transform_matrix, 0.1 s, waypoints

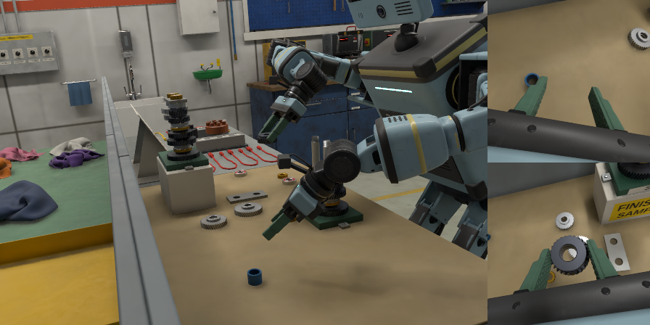R 553 -43 224, 71 2 -71, 4 -100 1, 52. L 673 284 97, 57 -42 -71, -59 -80 0, 62. Base. Camera 969 1089 475, -28 -92 -26, -95 31 -8
right matrix: 0.707 0.037 0.706 0.553 0.031 -0.999 0.021 -0.043 0.706 0.007 -0.708 0.224; gripper: 0.052
left matrix: 0.571 -0.593 0.567 0.673 -0.417 -0.805 -0.422 0.284 0.707 0.005 -0.707 0.097; gripper: 0.062
base: 0.000 0.000 0.000

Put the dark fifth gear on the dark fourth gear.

right matrix: 0.697 0.176 0.696 0.489 0.131 -0.984 0.119 0.033 0.706 0.008 -0.709 0.245; gripper: 0.040
left matrix: 0.643 -0.420 0.641 0.732 -0.296 -0.908 -0.298 0.319 0.707 0.002 -0.708 0.068
